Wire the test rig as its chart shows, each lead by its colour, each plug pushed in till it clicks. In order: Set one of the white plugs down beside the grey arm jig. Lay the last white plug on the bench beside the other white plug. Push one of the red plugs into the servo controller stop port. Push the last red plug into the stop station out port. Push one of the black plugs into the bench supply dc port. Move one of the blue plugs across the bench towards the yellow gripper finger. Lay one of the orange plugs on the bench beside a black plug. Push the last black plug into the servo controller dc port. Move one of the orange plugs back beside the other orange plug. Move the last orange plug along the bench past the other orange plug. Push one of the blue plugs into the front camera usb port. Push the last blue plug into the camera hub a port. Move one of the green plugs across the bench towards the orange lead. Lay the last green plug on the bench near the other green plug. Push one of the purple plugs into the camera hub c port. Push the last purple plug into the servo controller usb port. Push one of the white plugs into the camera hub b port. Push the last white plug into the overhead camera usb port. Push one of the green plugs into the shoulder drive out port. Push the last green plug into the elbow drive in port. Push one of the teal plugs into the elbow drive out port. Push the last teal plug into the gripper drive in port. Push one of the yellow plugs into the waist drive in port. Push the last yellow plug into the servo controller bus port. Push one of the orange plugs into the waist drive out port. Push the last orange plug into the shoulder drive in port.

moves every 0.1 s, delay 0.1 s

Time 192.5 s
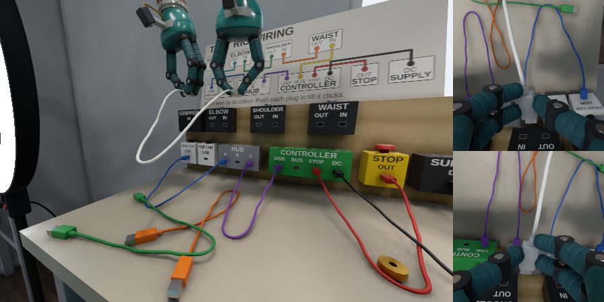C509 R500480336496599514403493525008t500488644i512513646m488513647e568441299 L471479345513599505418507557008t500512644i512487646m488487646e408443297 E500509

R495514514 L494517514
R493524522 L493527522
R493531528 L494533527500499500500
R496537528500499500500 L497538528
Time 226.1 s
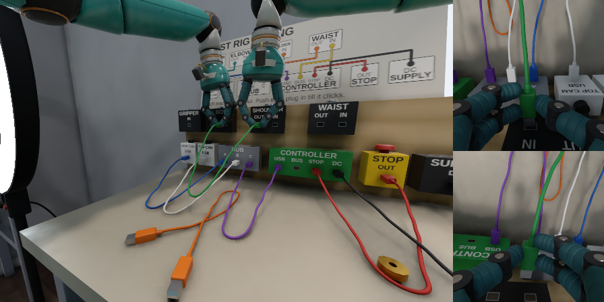C509 R514496344496599513403493524008t500487645i512513646m488513647e580452300 L490498364512599505414508551010t500513645i512486646m488487646e435455306 E500509

L503500504
L503500505t500482492i500517492m500516493
L503500506500500500500t500480490i500519491m500517492
L503500507t500477488i500521490m500519491
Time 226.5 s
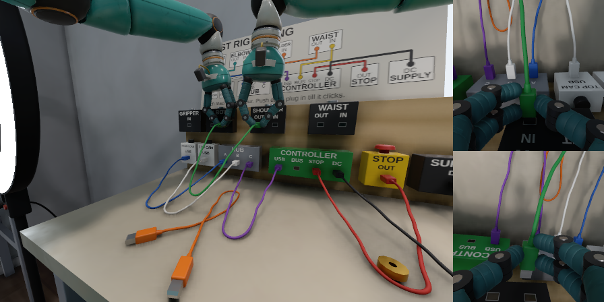C509 R514496344496599513403493524008t500487645i512513646m488513647e580452300 L490498365512599504414508551010t500513645i512486646m488487646e438455306 E500509

L503500507t500474486i500523489m500521490
L504500507
L504500508m500522490
L505501510
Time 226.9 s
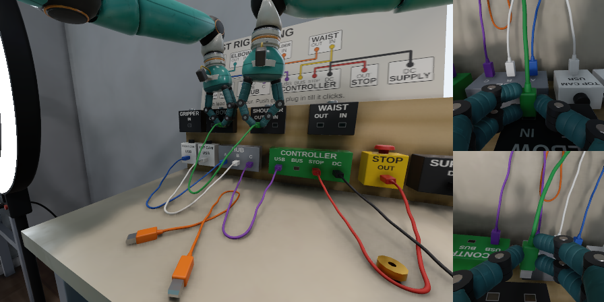C509 R514496344496599513403493524008t500487645i512513646m488513647e580452300 L491497367511599504414508551010t500513645i512486646m488487646e442455306 E500509

L505500509t500473485i500522490
L505500511
L506500513
L501501502501500500500
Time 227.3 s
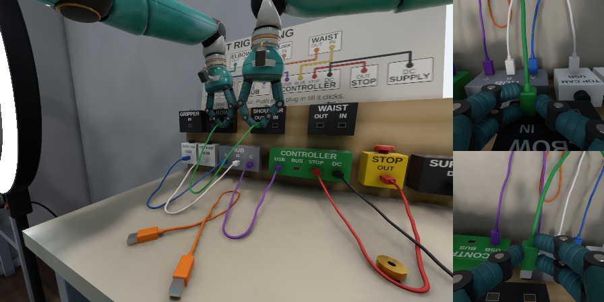C509 R514496344496599513403493524008t500487645i512513646m488513647e580452300 L492498368511599503415508551010t500513645i512486646m488487646e447455305 E500509

hold
hold
hold
hold
